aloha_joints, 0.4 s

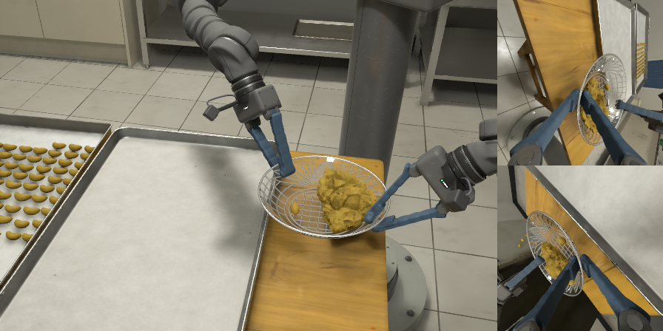R joints 49 19 -69 93 83 -68 88, 505 117 82, 9 64 -76, -11 -75 -65, 2. L joints 41 76 -70 105 115 -34 28, 503 324 81, 42 -56 -72, 9 -76 65, 2. Camera 1168 659 708, -59 -56 -58, -69 72 0
[0.724, 1.331, -1.223, 1.826, 2.006, -0.589, 0.490, 0.01, 0.853, 0.330, -1.196, 1.624, 1.456, -1.188, 1.543, 0.02]

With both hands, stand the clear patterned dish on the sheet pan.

[0.906, 1.085, -1.281, 1.679, 1.905, -0.733, 0.684, 0.00, 0.881, 0.425, -1.125, 1.534, 1.594, -1.180, 1.380, 0.00]
